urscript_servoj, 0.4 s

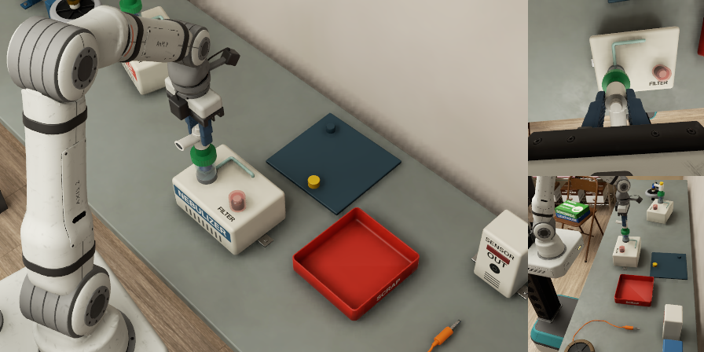R joints -30 13 118 0 48 23, 433 211 1030, 1 0 -100, 11 -99 0, 28. Torso joints 518. Base. Camera -69 -832 2229, 34 56 -76, 82 -57 -5
servoj([-0.5168, 0.2265, 2.0676, -0.0034, 0.8416, 0.4054])
rq_move(189)
set_torso([0.518])
set_base([0.000, 0.000, 0.0000])

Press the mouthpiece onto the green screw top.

servoj([-0.5167, 0.2522, 2.0762, 0.0016, 0.8109, 0.4015])
rq_move(255)
set_torso([0.517])
